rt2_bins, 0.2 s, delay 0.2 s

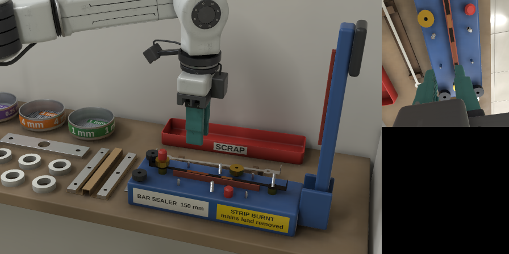R 778 -352 135, 1 -1 -100, -98 18 -1, 26. Camera -92 -416 618, 88 8 -48, 10 -99 3

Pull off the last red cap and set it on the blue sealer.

0 127 141 116 128 128 128 185
